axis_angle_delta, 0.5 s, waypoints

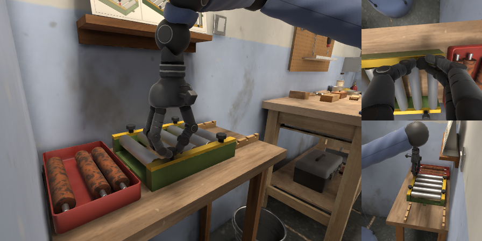R 646 110 98, 1 0 -100, 46 89 0, 18, tips 0 -23 176, 15 16 176, -15 19 177. Base. Camera 391 475 298, 51 -82 -27, -84 -53 2

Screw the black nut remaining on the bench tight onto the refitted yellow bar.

position: 0.3 0.0 0.1; rotation: 0.01 0.02 -1.00 9.6; gripper: 0.3; thumb: 0.0 2.6 -1.2; index: 0.0 -1.5 -0.6; middle: 0.0 -1.7 -0.7
base: 0.0 0.0 0.0
